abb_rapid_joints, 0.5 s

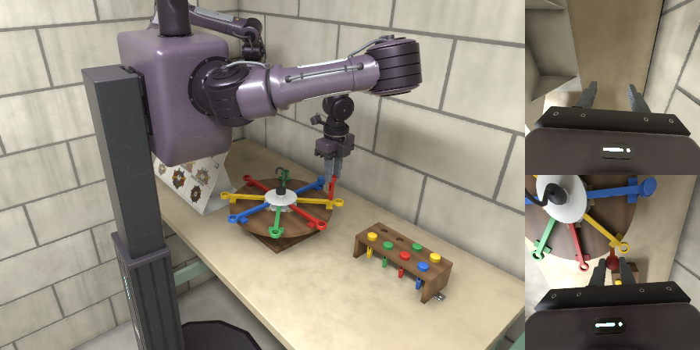R joints 108 43 -116 117 -73 5 68, 415 -171 214, 0 -1 -100, 100 7 0, 24. L joints 131 56 -138 103 -72 18 -139, 473 339 271, 0 0 -100, 100 0 0, 56. Torso joints 842. Base. Camera -287 -877 743, 48 74 -47, 83 -55 -1
T_ROB_R: MoveAbsJ [107.6,43.2,-115.7,117.3,-72.5,4.7,67.9], vmax, fine, tool0;
T_ROB_R: g_MoveTo 24.0;
T_ROB_L: MoveAbsJ [130.6,55.7,-138.1,103.2,-72.3,17.9,-139.1], vmax, fine, tool0;
T_ROB_L: g_MoveTo 56.4;
Set_torso [842.4];
Set_base [0.0,0.0,0.0];

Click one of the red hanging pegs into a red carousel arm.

T_ROB_R: MoveAbsJ [106.8,19.3,-110.1,118.2,-70.0,7.0,93.2], vmax, fine, tool0;
T_ROB_R: g_MoveTo 0.0;
